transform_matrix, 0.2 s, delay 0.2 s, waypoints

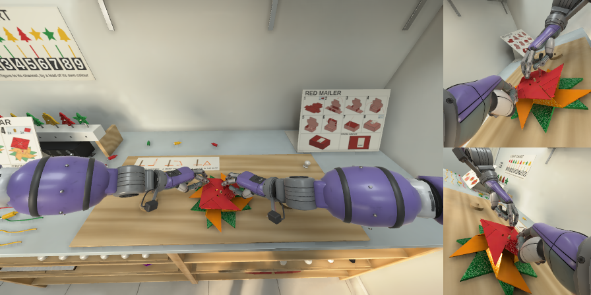R 456 -54 45, 10 28 -95, 72 64 27, 15, tips 27 79 96, 27 109 123, 4 108 125, -10 41 66. L 476 99 42, 7 -27 -96, -69 68 -24, 13, tips 27 -78 96, 23 -105 124, 6 -106 125, -10 -40 66. Base. Head 0 41. Camera 174 0 512, 76 0 -65, 0 -100 0
right matrix: -0.685 0.721 0.099 0.456 0.714 0.640 0.284 -0.054 0.141 0.265 -0.954 0.045; gripper: 0.015; thumb: 0.027 0.079 0.096; index: 0.027 0.109 0.123; middle: 0.004 0.108 0.125; ring: -0.010 0.041 0.066
left matrix: -0.720 -0.691 0.067 0.476 -0.680 0.682 -0.270 0.099 0.141 -0.240 -0.961 0.042; gripper: 0.013; thumb: 0.027 -0.078 0.096; index: 0.023 -0.105 0.124; middle: 0.006 -0.106 0.125; ring: -0.010 -0.040 0.066
base: 0.000 0.000 0.000
head: 0.001 0.712

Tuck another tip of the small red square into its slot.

right matrix: -0.685 0.724 0.084 0.455 0.714 0.644 0.275 -0.054 0.145 0.249 -0.958 0.041; gripper: 0.011; thumb: 0.027 0.078 0.096; index: 0.024 0.107 0.124; middle: 0.006 0.105 0.126
left matrix: -0.709 -0.705 0.025 0.474 -0.675 0.668 -0.314 0.100 0.205 -0.240 -0.949 0.031; gripper: 0.012; index: 0.024 -0.106 0.124; middle: 0.007 -0.107 0.125; ring: -0.010 -0.040 0.065
